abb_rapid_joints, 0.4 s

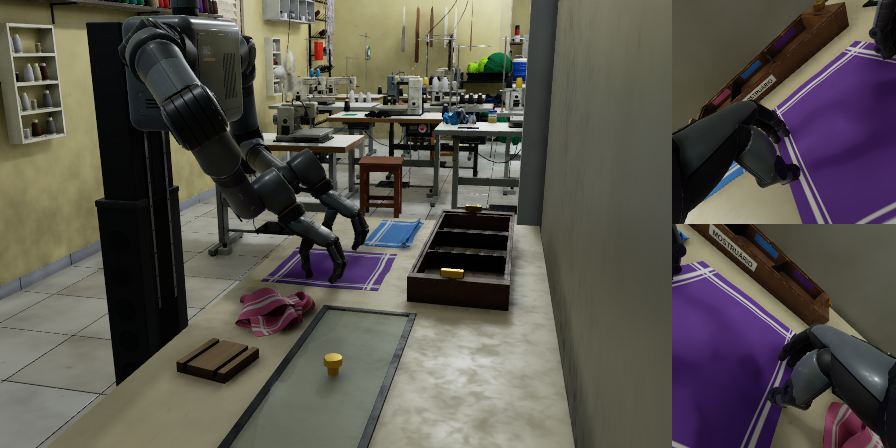R joints 51 54 -111 120 -5 -68 119, 398 -100 24, 1 0 -100, 100 -1 1, 44, tips 17 16 124, 26 77 125, 6 78 125, -15 78 121. L joints -12 34 -49 118 -19 -62 60, 391 119 29, 1 -1 -100, -100 2 -1, 45, tips 17 -16 123, 26 -77 124, 6 -77 124, -15 -77 121. Torso joints 759. Base. Camera 792 -1399 501, -26 93 -26, 96 26 -1
T_ROB_R: MoveAbsJ [51.4,53.8,-111.3,119.6,-4.7,-68.3,119.2], vmax, fine, tool0;
T_ROB_R: g_MoveTo 44.4;
T_ROB_R: Set_thumb [16.7,16.5,123.9];
T_ROB_R: Set_index [26.3,77.3,124.5];
T_ROB_R: Set_middle [5.6,77.6,125.0];
T_ROB_R: Set_ring [-15.4,78.1,121.3];
T_ROB_L: MoveAbsJ [-11.9,34.4,-48.6,118.3,-18.7,-61.7,59.8], vmax, fine, tool0;
T_ROB_L: g_MoveTo 44.9;
T_ROB_L: Set_thumb [17.0,-15.9,123.3];
T_ROB_L: Set_index [26.3,-77.3,124.4];
T_ROB_L: Set_middle [5.6,-77.2,124.2];
T_ROB_L: Set_ring [-15.3,-77.3,121.2];
Set_torso [759.2];
Set_base [0.0,0.0,0.0];

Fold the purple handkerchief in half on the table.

T_ROB_R: MoveAbsJ [35.7,54.7,-95.5,119.1,-7.8,-68.6,106.7], vmax, fine, tool0;
T_ROB_R: g_MoveTo 44.6;
T_ROB_R: Set_thumb [16.8,17.1,123.9];
T_ROB_R: Set_index [26.3,77.0,125.0];
T_ROB_R: Set_middle [5.6,76.7,124.9];
T_ROB_R: Set_ring [-15.4,78.2,121.3];
T_ROB_L: MoveAbsJ [-11.9,34.5,-48.5,118.4,-18.6,-61.7,59.7], vmax, fine, tool0;
T_ROB_L: g_MoveTo 45.0;
T_ROB_L: Set_thumb [17.1,-16.2,123.3];
T_ROB_L: Set_index [26.3,-77.4,124.4];
T_ROB_L: Set_middle [5.6,-77.3,124.2];
T_ROB_L: Set_ring [-15.3,-77.4,121.2];
